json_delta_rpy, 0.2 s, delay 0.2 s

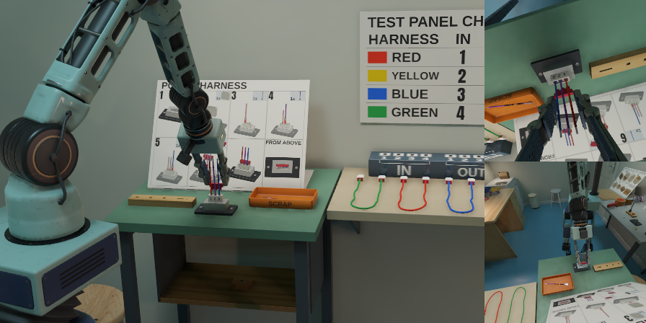R 622 3 86, 54 13 -83, -24 97 0, 33. Base. Camera -972 -956 699, 84 46 -30, 47 -88 -5

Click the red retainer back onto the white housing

{"arm": {"grip": 0.14}}
